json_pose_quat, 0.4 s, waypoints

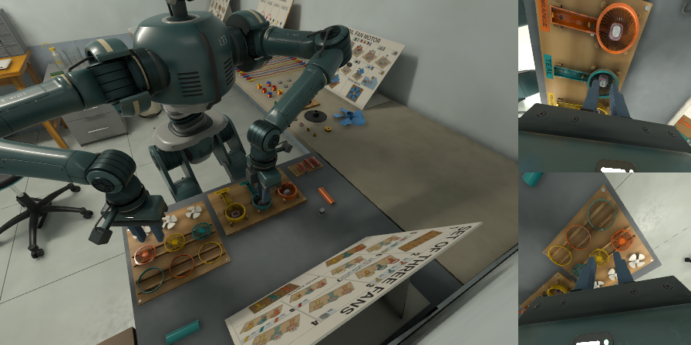R 325 -339 92, 0 0 -100, -67 -74 0, 32. L 385 -36 50, 0 -1 -100, 97 -26 0, 20. Base. Camera 730 -356 592, -54 48 -69, 67 74 -2
{"right": {"position": [0.325, -0.339, 0.092], "rotation": [0.001, -0.933, 0.360, -0.002], "gripper": 0.032}, "left": {"position": [0.385, -0.036, 0.050], "rotation": [0.003, 0.794, 0.608, -0.003], "gripper": 0.020}, "base": [0.000, 0.000, 0.000]}

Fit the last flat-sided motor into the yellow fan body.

{"right": {"rotation": [0.001, -0.933, 0.359, -0.003]}, "left": {"position": [0.504, 0.058, 0.058], "rotation": [0.003, 0.780, 0.626, -0.004]}}
